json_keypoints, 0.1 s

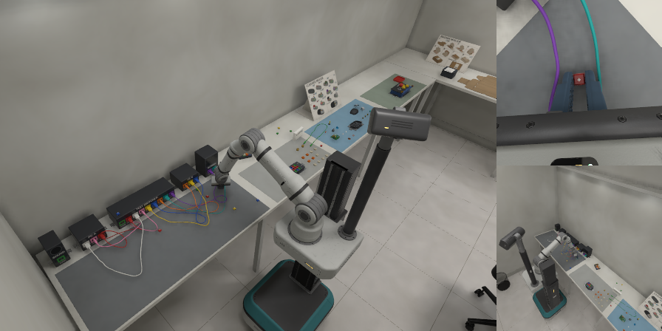R 36 -618 19, -27 -33 -90, -77 64 0, 14. Base. Camera 971 400 1419, -57 -49 -66, -69 72 6
{"arm": {"points": [68.7, -578.9, 127.5, 49.2, -629.3, 19.0, 22.8, -607.1, 18.9]}, "base": [0.0, 0.0, 0.000]}

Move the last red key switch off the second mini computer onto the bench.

{"arm": {"points": [68.9, -579.9, 127.6, 53.1, -632.5, 18.6, 18.8, -604.2, 19.0]}}
